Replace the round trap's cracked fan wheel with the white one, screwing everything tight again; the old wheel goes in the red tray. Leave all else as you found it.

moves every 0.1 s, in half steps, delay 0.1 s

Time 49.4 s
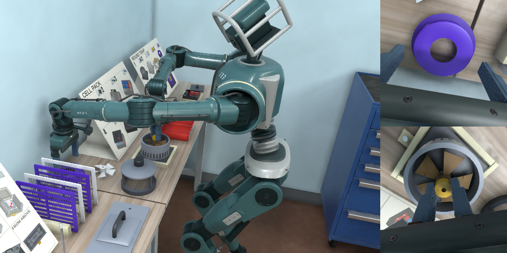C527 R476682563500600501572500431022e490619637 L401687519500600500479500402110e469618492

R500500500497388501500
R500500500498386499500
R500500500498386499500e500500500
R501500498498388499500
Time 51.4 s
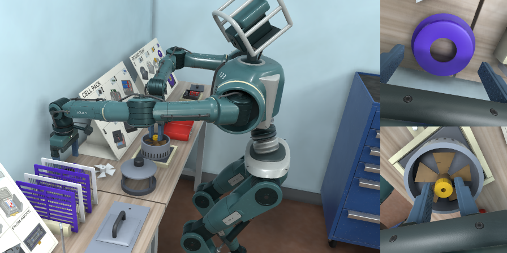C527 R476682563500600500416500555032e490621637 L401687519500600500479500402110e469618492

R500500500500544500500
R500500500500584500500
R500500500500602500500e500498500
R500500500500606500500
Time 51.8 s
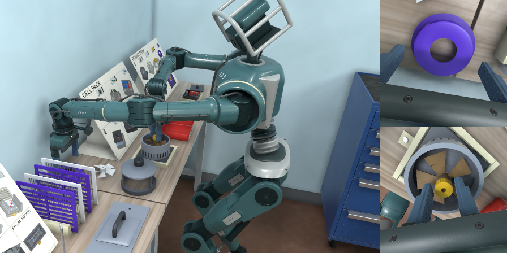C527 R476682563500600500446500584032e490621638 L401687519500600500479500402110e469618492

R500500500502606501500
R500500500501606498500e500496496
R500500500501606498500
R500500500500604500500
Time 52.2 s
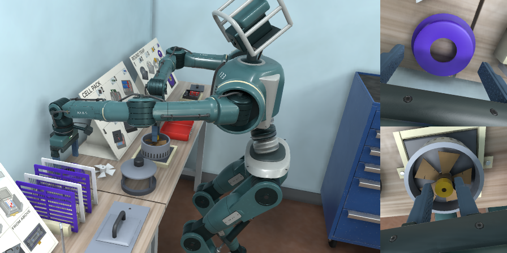C527 R476682563500600500521500598032e490620637 L401687519500600500479500402110e469618492

R500500500500606500500e500498500
R500500500501606498500
R500500500501606498500
R501500498500606500500e500494496
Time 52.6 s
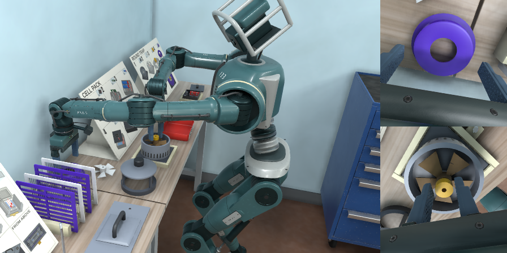C527 R476682563500600500584500555032e490620638 L401687519500600500479500402110e469618492

R500500500502606501500
R500498500501604498500
R500500500501606498500
R500500500500608500500e500496500
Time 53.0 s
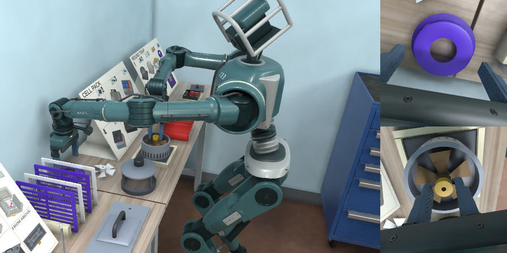C527 R476681563500600500598500480032e490620637 L401687519500600500479500402110e469618492

R500500500500606500500
R500500500501606498500e501492503
R500502500501606498500
R500500500502606501500
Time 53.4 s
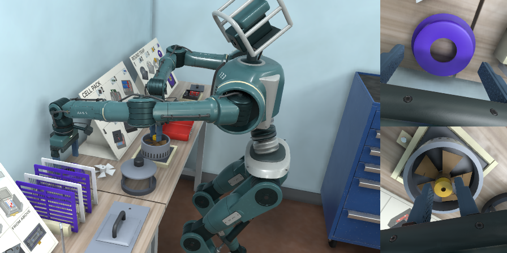C527 R476682563500600500554500416032e490619637 L401687519500600500479500402110e469619492

R500498500500606500500
R500500500500606500500e500494500
R500500500501604498500
R500500500501606498500
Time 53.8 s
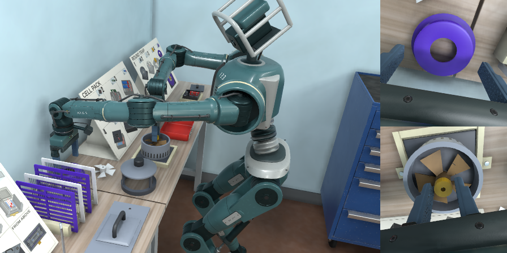C527 R476681563500600500479500402032e490618637 L401687519500600500479500402110e469619492

R502500501500606500500e500496500
R500500500500606500500
R500500500500606500500e501488498
R500502500500598500500
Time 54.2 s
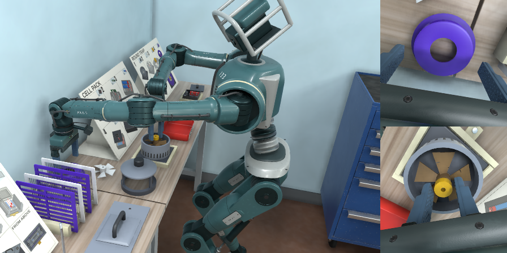C527 R476682563500600500416500446032e490617637 L401687519500600500479500402110e469618492

R500500500500562500500
hold
R500500500500504500500
R500500500500500500468
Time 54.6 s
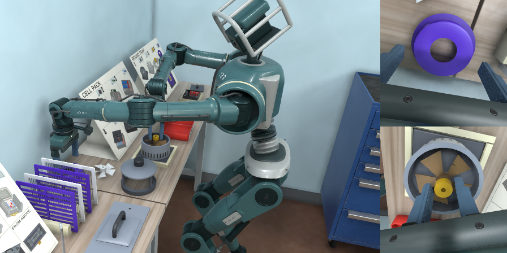C527 R476682563500600500402500480032e490616637 L401687519500600500479500402110e469619492

hold
hold
hold
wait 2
R500500500500456500500
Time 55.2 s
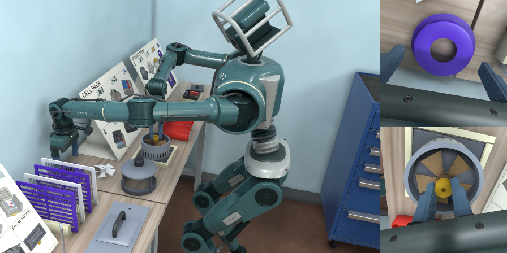C527 R476682563500600500402500480022e490616637 L401687519500600500479500402110e469619492

R500500500500414500500
R500500500500398500500
R500500500500398500500e500500500
R500500500499396502500
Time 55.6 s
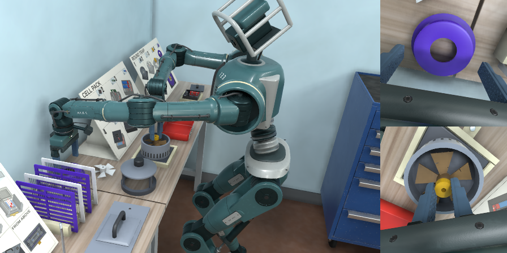C527 R476682563500600500424500435022e490617637 L401687519500600500479500402110e469619492

R500500500499394502500
R500500500498394499500
R500500500498394499500e500500500
R500500500497394501500
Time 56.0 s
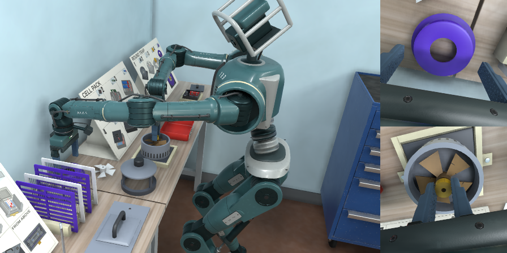C527 R476682563500600500490500400022e490618637 L401687519500600500479500402110e469618492

R498500499497394501500
R498500499497396501500
R501500498498396499500e500502500
R500500500498396499500
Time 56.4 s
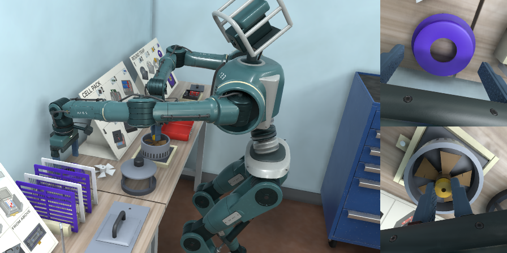C527 R476682563500600500563500423022e490619637 L401687519500600500479500402110e469619492

R500500500497394501500
R500500500498396499500
R500500500498394499500e500500500
R501500498497396501500
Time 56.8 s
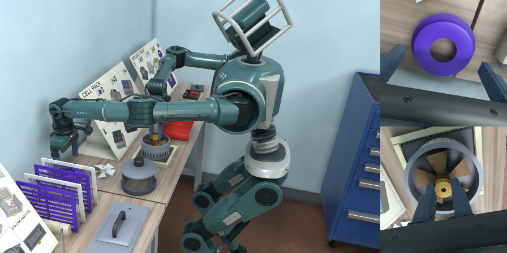C527 R476681563500600500599500489022e490620637 L401687519500600500479500402110e469618492

R501500498498396499500
R501500498498396499500
R500500500497394501500e500498500
R500500500498396499500
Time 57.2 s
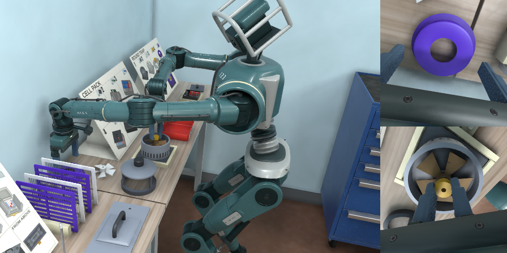C527 R476681563500600500579500562022e490620637 L401687519500600500479500402110e469619492

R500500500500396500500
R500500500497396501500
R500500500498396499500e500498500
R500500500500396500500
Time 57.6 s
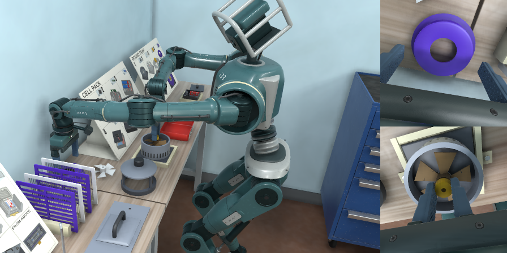C527 R476681563500600500513500599022e490621637 L401687519500600500479500402110e469619492

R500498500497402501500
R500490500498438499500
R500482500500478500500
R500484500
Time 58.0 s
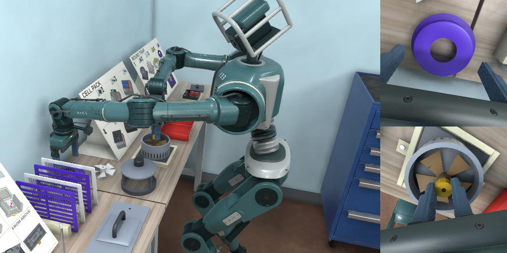C527 R476681563500600500451500587022e490620638 L401687519500600500479500402110e469619492

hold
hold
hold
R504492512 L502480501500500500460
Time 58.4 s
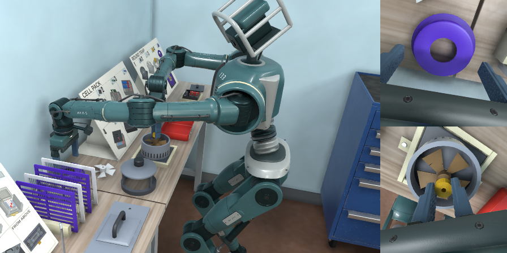C527 R476679563500600500450500586023e490619638 L401687519500600500479500402110e469619492

R510486531 L506460500500500500460
R518484560 L516444502500500500460
R525488582500502500500e520488582 L531442503500500500467
R530490597e529486592 L545446504
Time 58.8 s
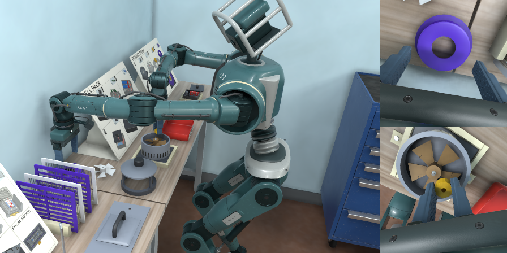C527 R478676570500600500450500586022e491618645 L402680519500600500479500402086e471615490

R532494602e539492600 L561456504
R534498603e547496597 L577472506
R531498604501502498500 L588480510
R531500604 L596488513e537482448
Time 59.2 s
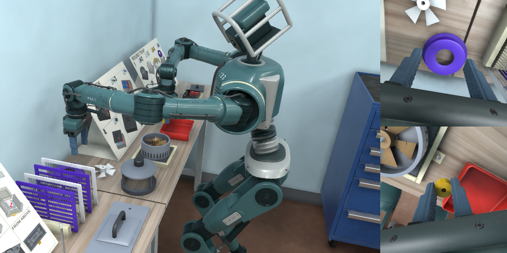C527 R484675591499600499450500587022e500616666 L415671520499600500479500402062e477608478

R532500602 L597496520e533484457
R533500604 L596500534
R532500602502502501500 L591500547
R531502604 L586500562
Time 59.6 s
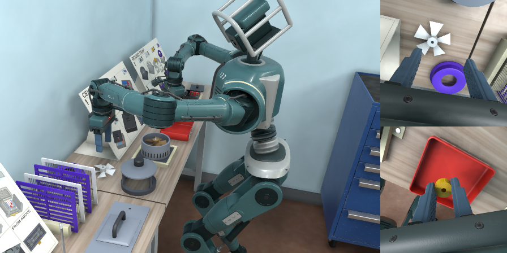C527 R491675613500600499451501587022e515617685 L435669525499600500479500402062e484605469

R531500604 L580502571
R531500604501502498500 L576502576e482482532
R530500601 L572502576
R531500599 L572504576
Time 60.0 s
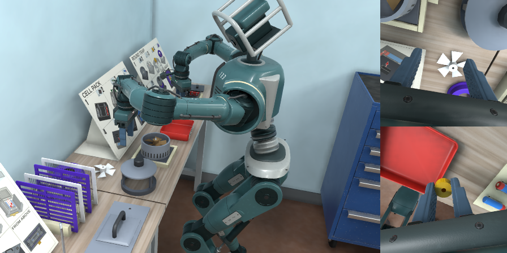C527 R498675636500600499452500588022e539619700 L453669539499600500479500402062e483603472

R529500594 L572508576
R522500572502502501500 L569512573
R516500549 L566516570e473488567
R508500524 L549522551
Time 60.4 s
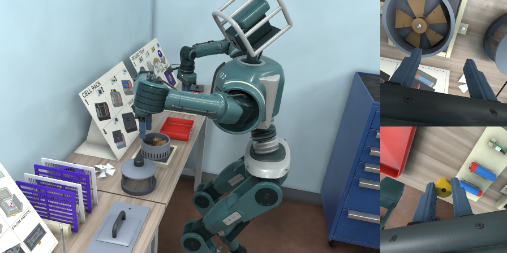C527 R504675655500600499453500588022e561621705 L468671556499600500479500402062e476600483

L529522530
R498500499 L512516513
hold
L500500500
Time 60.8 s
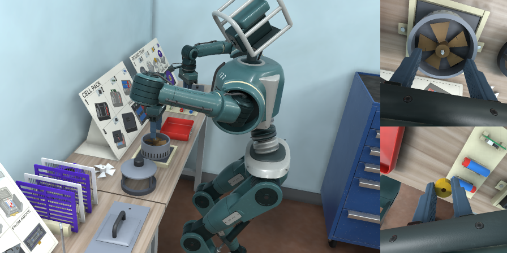C527 R505675658500600500453500588022e564621705 L475675563500600500479500402062e473600491

hold
L500502500500500500475
L499520502
L499538502
L497544501
